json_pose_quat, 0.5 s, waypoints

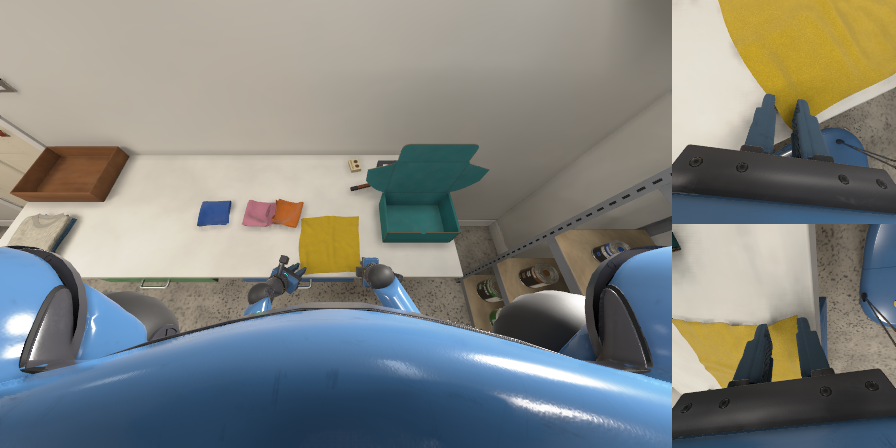R 332 -107 33, 38 9 -92, -92 1 -38, 29. L 332 139 24, 57 -36 -74, -54 -84 0, 22. Base. Head 0 63. Camera 93 0 872, 46 0 -89, 0 -100 0
{"right": {"position": [0.332, -0.107, 0.033], "rotation": [0.169, -0.697, 0.689, -0.107], "gripper": 0.029}, "left": {"position": [0.332, 0.139, 0.024], "rotation": [0.101, 0.895, -0.261, 0.348], "gripper": 0.022}, "base": [0.000, 0.000, 0.000], "head": [0.000, 1.098]}

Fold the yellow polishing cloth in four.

{"right": {"position": [0.336, -0.106, 0.073], "rotation": [0.112, -0.705, 0.698, -0.063], "gripper": 0.032}, "left": {"position": [0.335, 0.158, 0.065], "rotation": [0.096, 0.887, -0.379, 0.246], "gripper": 0.035}}
